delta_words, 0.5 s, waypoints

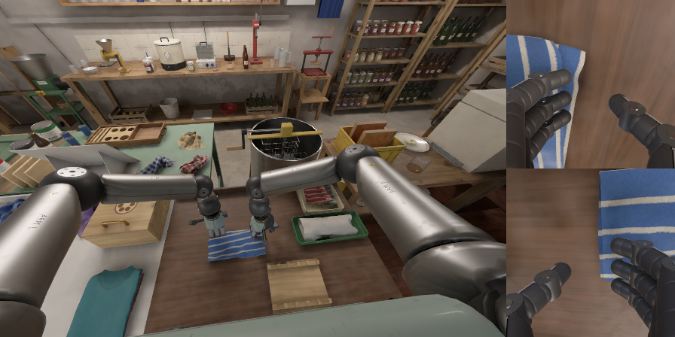R 52 736 311, 13 99 2, -98 13 -15, 39, tips 0 -29 145, 23 28 147, 0 28 147, -23 28 147. L -158 738 334, -2 99 10, -21 -10 97, 36, tips 0 27 145, 23 -27 147, 0 -27 147, -23 -27 147. Base. Camera 778, 0 73 69, 100 0 0

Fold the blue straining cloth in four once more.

R left 2 up 14 near 6 tipleft 1 open 39t500479500i500520500m500520500r500520500 L left 10 up 19 near 7 ccw 14 open 40t500522500i500479500m500479500r500479500 B500500500
